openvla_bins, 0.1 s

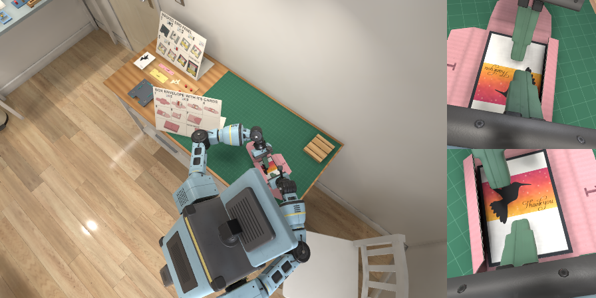R 284 152 1614, -21 -21 96, 91 -41 10, 0. L 250 95 1603, 34 86 38, -90 41 -11, 0. Base. Camera 2399, -6 -40 -91

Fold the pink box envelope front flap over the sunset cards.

128 128 128 128 128 128 0 144 119 128 128 128 128 1 128 128 128
